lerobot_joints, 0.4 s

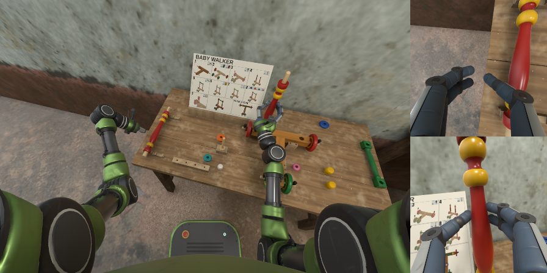R joints 10 -9 108 93 -24 -7, 628 -305 281, 88 -42 22, -43 -90 -1, 21, tips 0 -18 144, 12 19 146, -12 21 146. L joints 24 22 80 39 -105 54, 630 370 79, 39 3 -92, -22 -97 -13, 15, tips 0 17 146, 12 -15 147, -12 -15 147. Torso joints 589. Base. Head 0 57. Camera 103 0 841, 54 0 -84, 0 -100 0
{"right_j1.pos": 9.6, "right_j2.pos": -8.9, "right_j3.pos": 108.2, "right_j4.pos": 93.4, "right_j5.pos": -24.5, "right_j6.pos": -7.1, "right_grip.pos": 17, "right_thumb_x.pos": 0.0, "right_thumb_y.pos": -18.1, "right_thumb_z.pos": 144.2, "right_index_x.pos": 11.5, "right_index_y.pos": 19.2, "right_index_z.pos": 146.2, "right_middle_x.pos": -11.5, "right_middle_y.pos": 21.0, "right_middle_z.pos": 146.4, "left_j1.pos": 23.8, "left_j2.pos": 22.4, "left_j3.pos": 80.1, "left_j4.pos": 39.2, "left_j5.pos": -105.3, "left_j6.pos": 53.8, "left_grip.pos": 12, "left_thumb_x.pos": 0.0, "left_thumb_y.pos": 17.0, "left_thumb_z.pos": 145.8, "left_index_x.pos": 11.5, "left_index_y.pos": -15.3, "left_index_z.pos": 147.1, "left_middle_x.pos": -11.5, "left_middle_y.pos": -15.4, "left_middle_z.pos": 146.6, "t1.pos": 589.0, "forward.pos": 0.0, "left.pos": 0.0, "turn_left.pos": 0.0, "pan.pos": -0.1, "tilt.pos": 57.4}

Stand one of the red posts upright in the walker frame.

{"right_j1.pos": 9.4, "right_j2.pos": -8.7, "right_j3.pos": 107.1, "right_j4.pos": 95.6, "right_j5.pos": -24.3, "right_j6.pos": -9.5, "right_grip.pos": 5, "right_thumb_x.pos": 0.0, "right_thumb_y.pos": 8.8, "right_thumb_z.pos": 130.6, "right_index_x.pos": 11.5, "right_index_y.pos": -6.3, "right_index_z.pos": 134.5, "right_middle_x.pos": -11.5, "right_middle_y.pos": -5.5, "right_middle_z.pos": 135.2, "left_j1.pos": 23.8, "left_j2.pos": 22.4, "left_j3.pos": 80.1, "left_j4.pos": 39.2, "left_j5.pos": -105.3, "left_j6.pos": 53.8, "left_grip.pos": 12, "left_thumb_x.pos": 0.0, "left_thumb_y.pos": 16.9, "left_thumb_z.pos": 145.8, "left_index_x.pos": 11.5, "left_index_y.pos": -15.4, "left_index_z.pos": 147.0, "left_middle_x.pos": -11.5, "left_middle_y.pos": -15.5, "left_middle_z.pos": 146.5, "t1.pos": 589.0, "forward.pos": 0.0, "left.pos": -0.1, "turn_left.pos": 0.0, "pan.pos": 0.0, "tilt.pos": 57.4}
